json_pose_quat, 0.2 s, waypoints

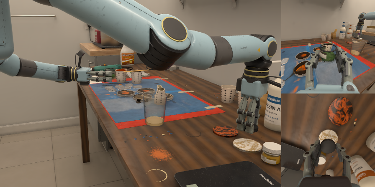R 432 -679 827, 0 0 -100, 94 -35 0, 46. L 619 -97 885, 34 -94 0, -94 -34 0, 47. Camera -356 -695 1144, 87 41 -29, 42 -91 0
{"right": {"position": [0.432, -0.679, 0.827], "rotation": [0.000, -0.821, -0.571, 0.002], "gripper": 0.046}, "left": {"position": [0.619, -0.097, 0.885], "rotation": [0.405, 0.580, -0.408, 0.578], "gripper": 0.047}}

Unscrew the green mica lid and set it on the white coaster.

{"right": {"position": [0.432, -0.680, 0.802], "rotation": [0.000, -0.823, -0.568, 0.002], "gripper": 0.037}, "left": {"gripper": 0.037}}
